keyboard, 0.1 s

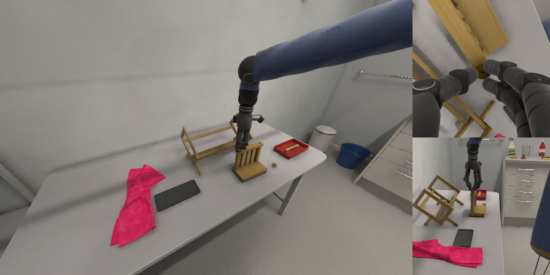R 170 403 570, -1 100 0, -16 0 -99, 6, tips 0 -16 177, 15 12 177, -15 13 178. Base. Camera 597, 0 53 85, 100 0 0

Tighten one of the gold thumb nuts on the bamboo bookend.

> d1 e10 z6
